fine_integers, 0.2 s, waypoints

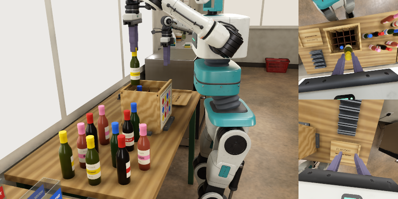R 267 -453 241, 0 0 -100, -26 -97 0, 50. L 430 -56 399, 0 0 -100, 26 97 0, 26. Base. Camera 284 1287 614, 6 -94 -34, -100 -5 -3
26747,-45306,24141,-31121,4084,9,4970,43015,-5565,39920,4071,31137,-51,2613,0,0,0

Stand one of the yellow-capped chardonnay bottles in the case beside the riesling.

26727,-45297,24160,-31121,4085,6,4970,43006,-5554,39689,4073,31129,-57,22,3,2,2
